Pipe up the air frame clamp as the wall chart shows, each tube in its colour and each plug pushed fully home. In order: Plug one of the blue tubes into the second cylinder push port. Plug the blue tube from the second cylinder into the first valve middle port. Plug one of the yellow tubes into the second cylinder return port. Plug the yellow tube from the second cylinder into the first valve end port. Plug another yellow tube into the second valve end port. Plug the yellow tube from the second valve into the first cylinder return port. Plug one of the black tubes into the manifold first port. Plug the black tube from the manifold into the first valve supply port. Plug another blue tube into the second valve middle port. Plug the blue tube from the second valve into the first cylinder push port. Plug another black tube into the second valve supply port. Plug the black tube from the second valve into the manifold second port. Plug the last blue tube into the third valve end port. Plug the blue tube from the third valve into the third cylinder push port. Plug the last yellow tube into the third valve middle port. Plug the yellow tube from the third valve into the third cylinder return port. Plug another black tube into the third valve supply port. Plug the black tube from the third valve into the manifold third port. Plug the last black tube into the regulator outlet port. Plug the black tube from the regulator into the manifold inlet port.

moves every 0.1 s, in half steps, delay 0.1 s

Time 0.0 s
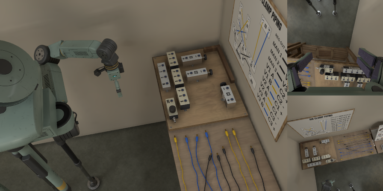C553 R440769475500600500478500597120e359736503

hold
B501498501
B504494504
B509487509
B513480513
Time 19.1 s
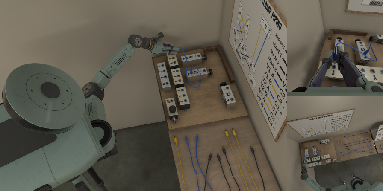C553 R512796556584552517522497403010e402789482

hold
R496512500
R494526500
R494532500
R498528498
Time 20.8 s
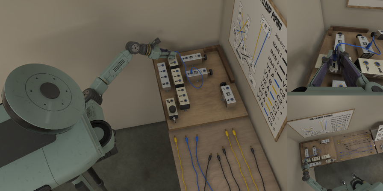C553 R508804555586547518522497403010e398798478

hold
hold
R502508500
R502496500
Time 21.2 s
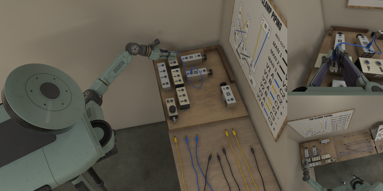C553 R508805555586547519522497403010e398799478

R502494500
hold
hold
R500498500
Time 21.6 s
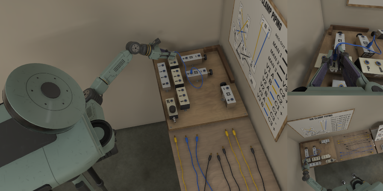C553 R508805555585549518522496403010e398797478

hold
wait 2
R500498500500500500519
hold
hold
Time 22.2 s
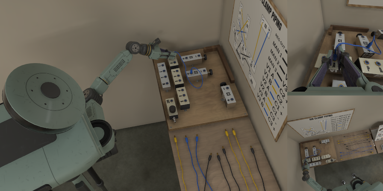C553 R508804555585549518522497403014e398797478

hold
hold
hold
R490494497
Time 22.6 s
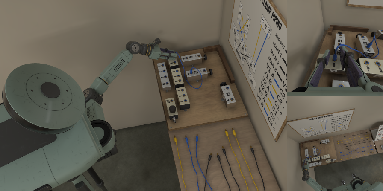C553 R508804555585549518522497403030e398797478

R469478490
R462456473500504500500
R488434443498512506500
R528430412499524514500
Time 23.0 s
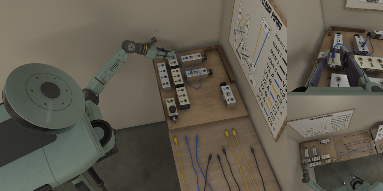C553 R503798551585549516521496402030e394796477

R562446393498532522500
R577466382498540526500
R581486380500546530500
R585496375505552534500
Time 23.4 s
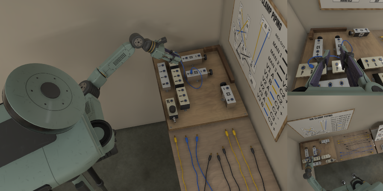C553 R517788526576565493493498400030e401781483

R585502375509554535500
R585502375511556535500
R583502376515558535500
R583504376518558533500
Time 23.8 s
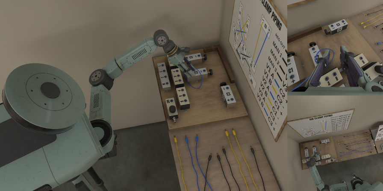C553 R533789503554581475460498408030e418771486

R585502371522560532500
R581504374526558530500
R583504370530558526500
R581508370530556522500
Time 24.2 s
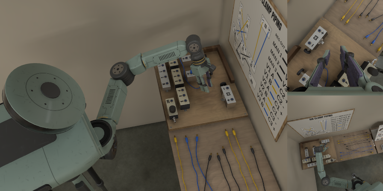C553 R550789477522594474426499433030e447759484

R579516370529552518500
R573532378531548514500
R569552383529546510500
R564570391527540508500
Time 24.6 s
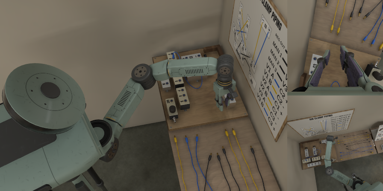C553 R566794451503600491406500465030e473752471

R554582412522532504500
R539580433516524501500
R527570454508514499500
R516548473
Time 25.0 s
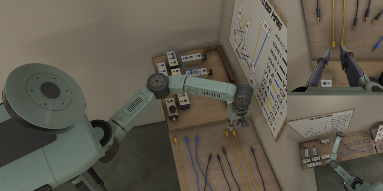C553 R576812432499600505401500486030e491757457

R507524489500502498500
hold
R500500502
hold
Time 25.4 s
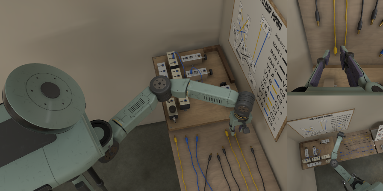C553 R577815431500600505401500487030e492758457

R500508498500498500489
R500530496
R500546494
R500548496
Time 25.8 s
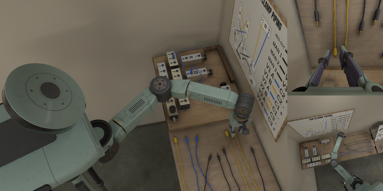C553 R577819430500600506401500486023e492759457

R500536498
R500518500500498500500
hold
R500500500
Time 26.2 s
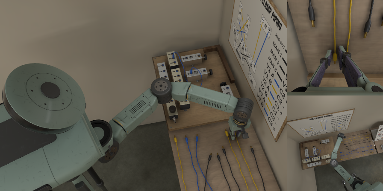C553 R577825430499600505401500485019e493763457

hold
R500500500500500500481
R500500500
hold
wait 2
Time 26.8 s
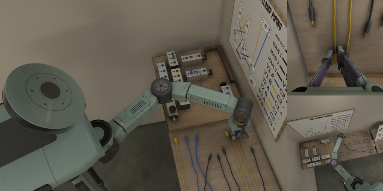C553 R577825430499600505401500485011e493763457

hold
R500490502
R498466504
R497436516494494500500
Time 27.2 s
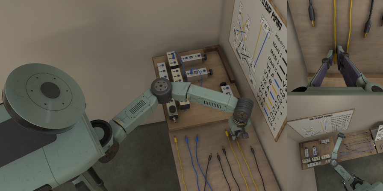C553 R577824430499600505401500485010e493763457

R493408541486480497500
R487394567475464494500
R481394590467452490500
R478406604463444487500
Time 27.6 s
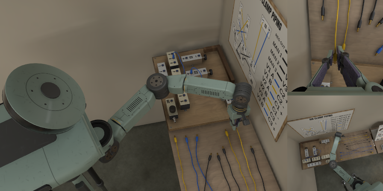C553 R575805440503600494405501468010e484755464

R476426614462440481500
R473446620464436477500
R471468622466436472500
R467482625468436468500
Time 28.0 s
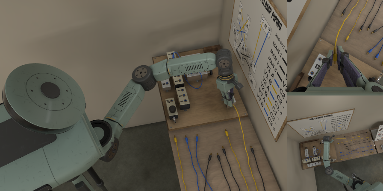C553 R571791460520595475423500436010e471756473

R467490627473436462500
R467494623479436461500
R465496627483434459500e376566529
R463496627487438459500
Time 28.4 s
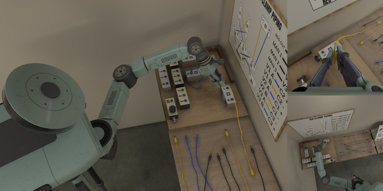C553 R563788489559578477466498406010e440769486

R462500633493440458500
R465506625497448464500
R468522611500458470500
R476536588501470480500
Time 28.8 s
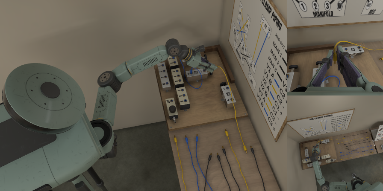C553 R557788513580559499501497400010e425778487

R486544559501484490500
R492538533
R497522514
hold
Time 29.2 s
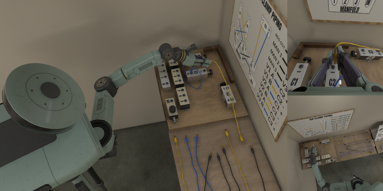C553 R553795526585551511514497401010e420786485

hold
hold
hold
hold
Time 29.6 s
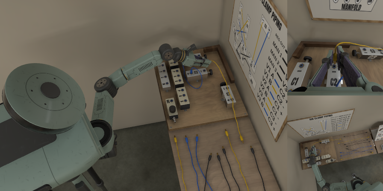C553 R553796527585552511514497401010e420786485

R500516500
R500530500
R500536500
R500528500
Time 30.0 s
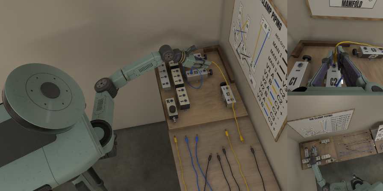C553 R553799527585552511514497401010e420788485

R500522500
R500516500
R494514500
R490510499
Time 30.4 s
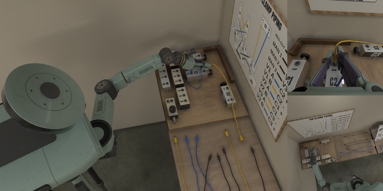C553 R553803527585551511514497401011e420790485

R484504497
R480506495
R486516497
R494526498
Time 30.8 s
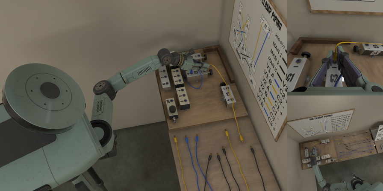C553 R550803526586550511514498401011e417791484

R498528500498500500500
R500528500500500496500
R500532500
R502534498
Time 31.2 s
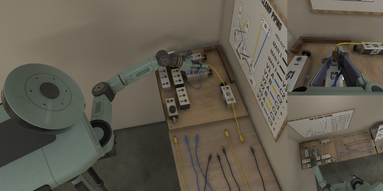C553 R549804527587547512514498401011e415794483

hold
hold
hold
hold
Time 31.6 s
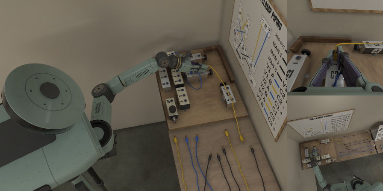C553 R549805527588547512515498401011e415795483

hold
R504508498
R504496498
R504494498
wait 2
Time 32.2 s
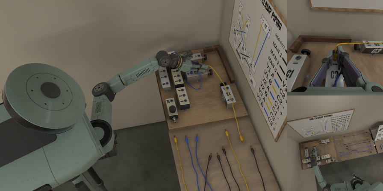C553 R549805527587549511514497401011e415793483

R500498500500500500500
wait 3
R500500500
hold
hold
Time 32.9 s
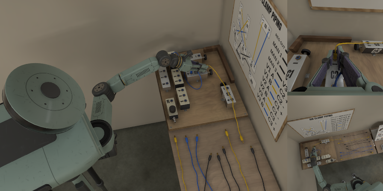C553 R549805527586549511514498401011e416793483

hold
R500500500500500500519
hold
hold
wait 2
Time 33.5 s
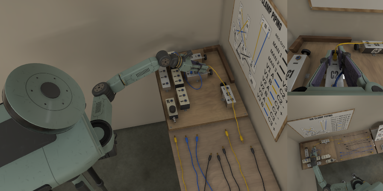C553 R549805527587549511514498401021e415793483

hold
R494496498
R473480494500500498500
R461458483498498500500
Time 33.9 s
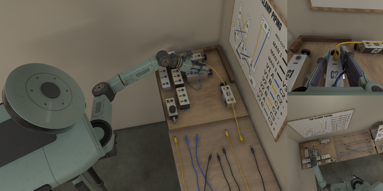C553 R548805526586549511514497401030e413793483

R475432454499490508500
R504418417497480518500e495414514
R536436387494468527500e544400519
R555466374488458533500e594396517
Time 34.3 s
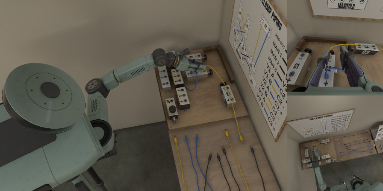C553 R544793517583554517522497402030e409783484

R564486369485450537500
R566496363481444542500
R564500367475440542500
R562502369469438538500
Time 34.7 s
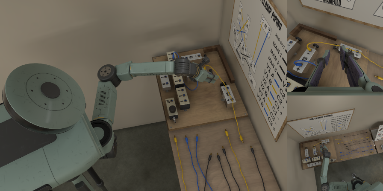C553 R556789491557574534554498416030e435762486

R563504371464438535500
R560506369462438531500
R558514369460440527500
R556526369457442521500e622504409
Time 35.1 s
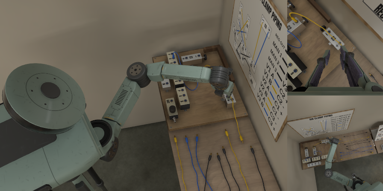C553 R569789464521593531585498447030e472752472

R551548380459446515500
R546566390463450509500
R537586409470460506500
R529588434478470502500
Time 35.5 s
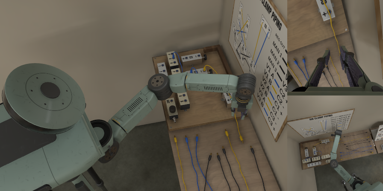C553 R580798439501600506599500485030e493756455

R519574456486482499500
R512554473
R505528488
R502510496
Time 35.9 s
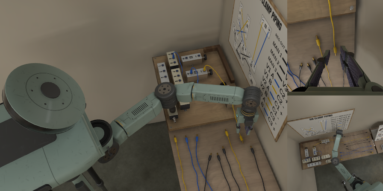C553 R584813428499600495600501500030e498765451

R500500502
hold
hold
R500504502498498500489
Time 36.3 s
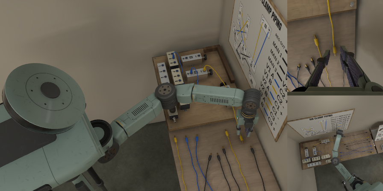C553 R584815428500600495600500499030e498766452

R496522504498488500500
R495542508500480500500
R494550506500484500500
R498542502
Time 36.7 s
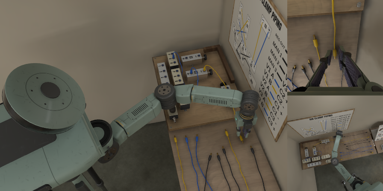C553 R584822429500600494600500509019e496769454

R500524502
R500508500
hold
hold
R500500500500500500481
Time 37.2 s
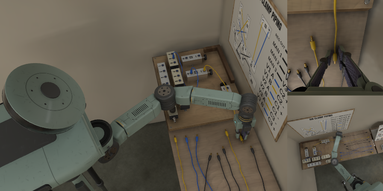C553 R584825429500600494600500510019e496771454

hold
R500500500
hold
hold
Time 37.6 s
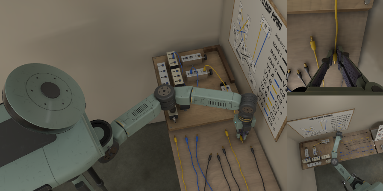C553 R584825429500600494600500510011e496771454

hold
R500494500
R498472504
R495444508502502500500
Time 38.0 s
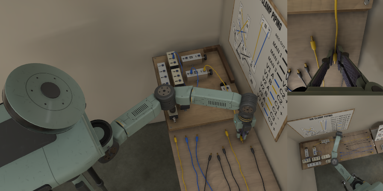C553 R584823429500600494600500510010e496770454

R486414525508510499500
R477394542514520501500
R468386559518528501500
R461394569522532498500
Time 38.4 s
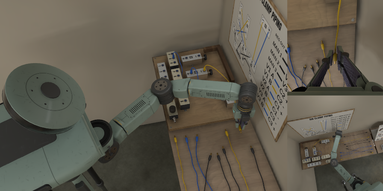C553 R580805435501600501600499500010e494762456

R452410584526536496500e445424536
R445428594528538496500
R438450605528540494500
R434470611529544490500
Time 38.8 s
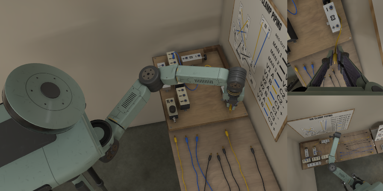C553 R570788453507598519596499473010e483747463

R432484613529544486500
R430490615529546484500
R430492613527546482500
R430494613525548480500
